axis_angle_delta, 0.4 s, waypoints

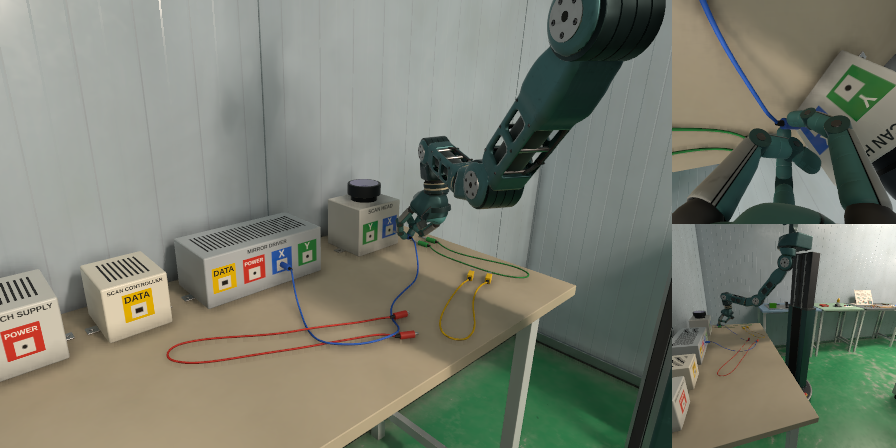R 465 -365 873, 50 -18 -85, 80 -28 53, 21, tips 0 30 106, 11 7 149, -12 7 150. Base. Camera 33 744 1324, 48 -81 -33, -86 -51 0

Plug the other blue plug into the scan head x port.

position: 1.6 -0.4 0.1; rotation: 0.52 -0.85 0.10 0.6; gripper: 0.7; thumb: 0.0 0.0 0.1; index: -1.9 -1.1 -1.2; middle: 1.9 -1.1 -1.3
base: 0.0 0.0 0.0
